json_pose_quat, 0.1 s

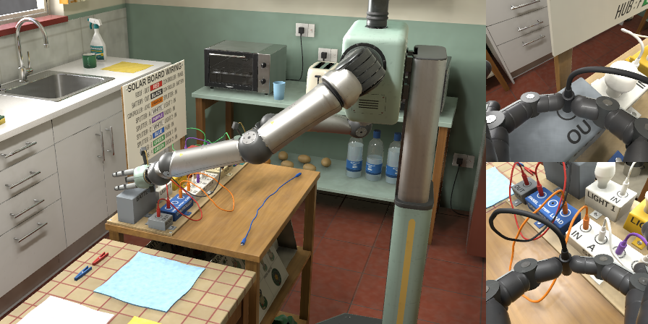R 558 -21 145, 62 60 -50, 69 -72 0, 6, tips 0 -13 128, 23 77 145, 0 10 132, -23 77 146. L 798 165 129, 64 -64 -43, -72 -69 -6, 5, tips 0 13 128, 23 -78 145, 0 -10 132, -23 -78 146. Base. Camera -57 1860 947, 25 -89 -37, -96 -28 1
{"right": {"position": [0.558, -0.021, 0.145], "rotation": [0.188, -0.804, -0.322, -0.463], "gripper": 0.006, "thumb": [0.000, -0.013, 0.128], "index": [0.023, 0.077, 0.145], "middle": [0.000, 0.010, 0.132], "ring": [-0.023, 0.077, 0.146]}, "left": {"position": [0.798, 0.165, 0.129], "rotation": [0.188, 0.770, -0.348, 0.501], "gripper": 0.005, "thumb": [0.000, 0.013, 0.128], "index": [0.023, -0.078, 0.145], "middle": [0.000, -0.010, 0.132], "ring": [-0.023, -0.078, 0.146]}, "base": [0.000, 0.000, 0.000]}

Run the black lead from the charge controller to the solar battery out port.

{"right": {"rotation": [0.188, -0.805, -0.322, -0.462], "gripper": 0.000, "thumb": [0.000, -0.007, 0.124], "index": [0.023, 0.078, 0.145], "middle": [0.000, 0.001, 0.127], "ring": [-0.023, 0.078, 0.145]}, "left": {"thumb": [0.000, 0.014, 0.128], "middle": [0.000, -0.010, 0.133], "ring": [-0.023, -0.077, 0.146]}}
